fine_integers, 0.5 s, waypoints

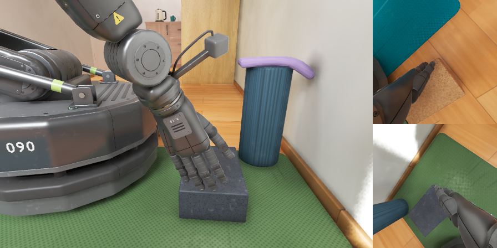R 348 -267 200, 41 81 -42, 23 -54 -81, 30, tips 55 104 74, 26 143 97, 4 153 102, -18 145 97, -39 121 88. L 352 357 115, 67 -20 -72, 69 -21 70, 31, tips 56 -104 75, 28 -145 94, 5 -154 101, -16 -147 95, -40 -125 83. Camera 243 -662 372, 16 93 -34, 98 -17 0
34794,-26704,20030,-20533,127,-5931,2976,5508,10366,7407,2630,14349,9694,415,15336,10176,-1790,14496,9724,-3944,12119,8755,35198,35665,11543,19728,14662,5996,3115,5554,-10368,7485,2767,-14546,9386,495,-15421,10081,-1630,-14694,9493,-4013,-12453,8344

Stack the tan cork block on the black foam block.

34801,-26716,20036,-20523,130,-5931,2909,5510,10376,7458,2660,14268,9673,418,15365,10157,-1772,14510,9807,-4027,12394,8370,41557,29337,11615,19628,14576,6045,2841,5593,-10382,7446,2600,-14239,9831,366,-15159,10389,-1822,-14282,9901,-3994,-12527,8305
